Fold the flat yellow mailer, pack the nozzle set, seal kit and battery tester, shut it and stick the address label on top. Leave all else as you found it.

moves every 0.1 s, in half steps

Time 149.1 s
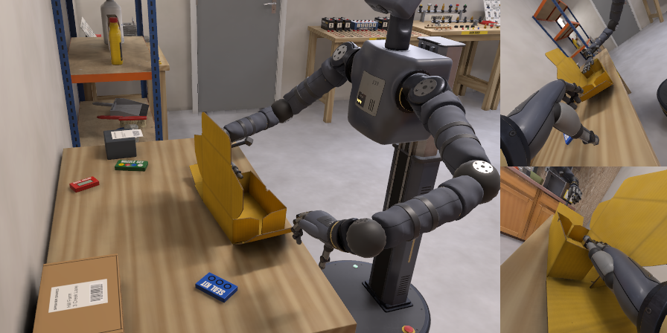C527 R487691584516587452501452412029t556604574i526641600m505654602r482645597l461621587e533653681 L539659472480591537544542421091t514509624i520396625m504411626r489418623l475433609e623615470

Rt499500501l498499502 Lt502504499m500476501r498470503l493452502
Rt500499501 Lm500489499r499485498l500479494
Rt500499501 Lr498494499l501491495
Rl499497504
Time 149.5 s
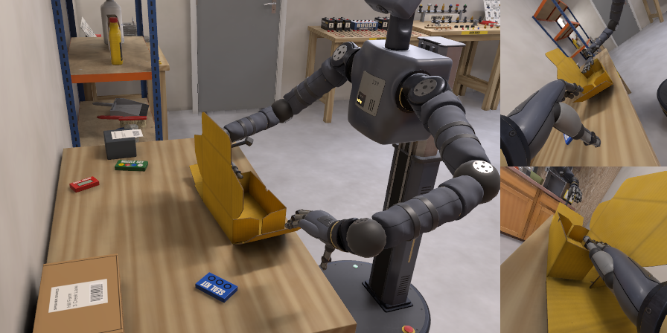C527 R487691584515586452501451413029t556603575i526641600m505654602r482645597l459624584e533653681 L539659472480591537544542421096t515512623i521394624m504394625r488394622l472399604e623615470

Rl500496505
Rt502499500 Lt500497501i500503501m500502500r500502500l500499499
Rl500494506 L496502502
R505522503l500494507 L494504506502500501500t500495502i500502501l500501500
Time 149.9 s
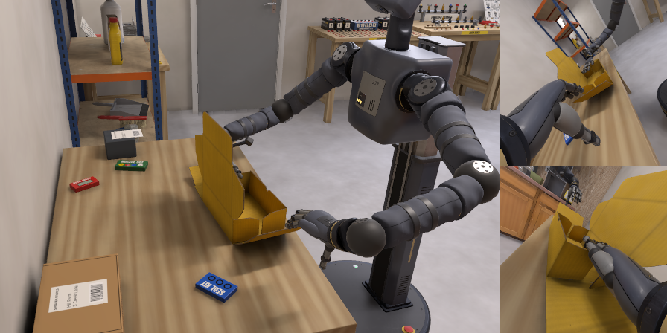C527 R487691584515586452501451413029t556603575i526641600m505654602r482645597l460623585e534653681 L539659472479591537544542421096t515511623i521396625m504395625r487395622l473400605e623615470

Rt500501500 L493506507t500494502i500502501r500504499
Rt503499500l499497503 L493504507502500501500t500490502i500505501m500501500r500506499l499500500
Rt502499500l499497503 L493504507502500501500t500496500i500504500m500505500r500504500l499499500
Rt499500500 L493506507503500499500i500504500r500505500l499501500
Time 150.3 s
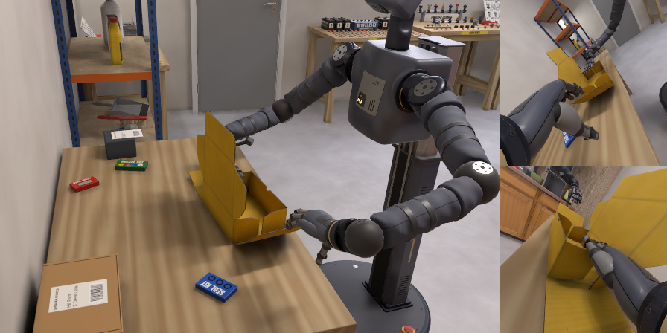C527 R488691584514586452501451413029t558603574i526641600m505654602r482645597l461623586e534653681 L538660474478590538543544421087t515502625i521401626m504399625r487401622l472403606e623615470

Rt499500500 L493506507503500499500t500500499i500503500m500505500r500504500
Rt498501500 L493506507502500501500t500498500i500505500m500505500r500505500l500502501
Rt502499500l498497502 L493504507502500501500t500496500m500505500r500504500l500502501
Rt502499501l498497502 L493504507502500501500t500496500i500503500m500505500r500505500l500504502
